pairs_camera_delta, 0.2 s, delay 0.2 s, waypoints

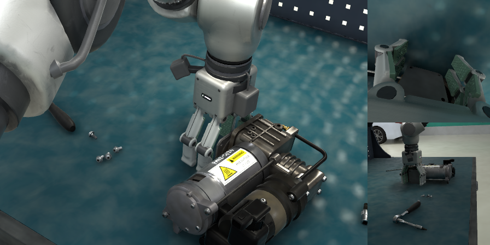R 51 40 866, -7 78 62, 66 -43 61, 81. Camera 576, 3 -80 -61

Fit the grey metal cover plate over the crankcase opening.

position x=-12 y=+0 z=-7 rotation rx=+7.8 ry=+4.6 rz=-8.0 grip=-21
